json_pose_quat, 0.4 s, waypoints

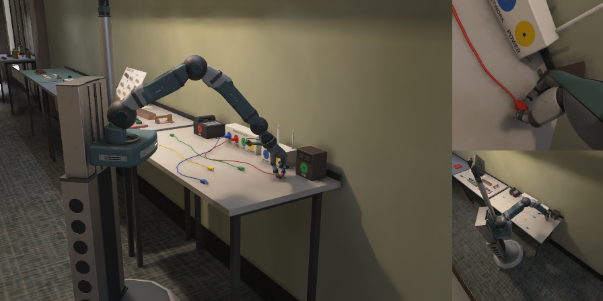R 672 208 17, 13 -32 -94, 67 72 -15, 6, tips 15 32 124, 16 61 125, 7 44 69. Base. Camera 776 -1651 683, -17 94 -29, 98 18 0
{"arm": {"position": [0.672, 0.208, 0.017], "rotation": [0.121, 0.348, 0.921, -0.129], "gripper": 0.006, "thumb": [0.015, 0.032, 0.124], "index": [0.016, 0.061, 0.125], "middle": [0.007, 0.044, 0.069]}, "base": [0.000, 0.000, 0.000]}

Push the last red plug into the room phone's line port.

{"arm": {"position": [0.674, 0.214, 0.016], "rotation": [0.225, 0.232, 0.936, -0.141], "gripper": 0.000, "thumb": [0.016, 0.037, 0.123], "index": [0.016, 0.057, 0.124], "middle": [0.007, 0.044, 0.067]}, "base": [0.000, 0.000, 0.001]}
